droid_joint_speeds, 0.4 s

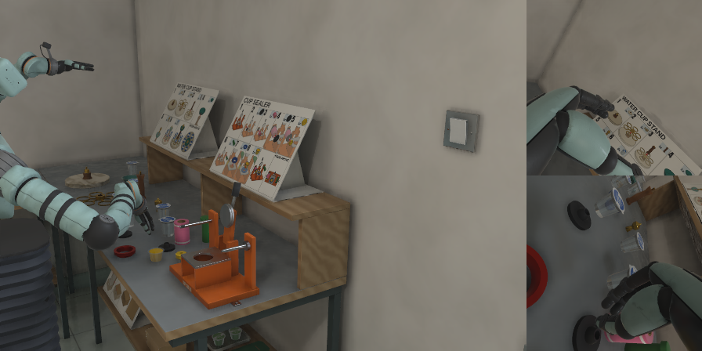R joints 48 52 -49 115 62 -65 17, 496 -114 76, 31 -10 -94, 45 89 5, 9, tips 13 29 105, 18 50 106, 3 52 106. L joints 30 106 29 125 -140 87 -60, 447 329 597, 87 -47 -15, -47 -88 4, 81, tips 13 10 103, 18 -89 104, 3 -89 105. Torso joints 228. Base. Camera -50 -1712 731, 51 82 -27, 85 -53 0

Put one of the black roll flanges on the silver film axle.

[0.32, 0.00, -0.09, -0.61, 1.06, 0.11, -0.82, 0.20, 0.000, -0.055, -0.002, 0.000, 0.053, -0.002, 0.000, 0.054, -0.002, 0.00, 0.00, 0.00, 0.00, 0.00, 0.00, 0.00, 0.00, 0.000, 0.000, 0.000, 0.000, 0.000, 0.000, 0.000, 0.000, 0.000, 0.000, 0.000, 0.000, 0.000]
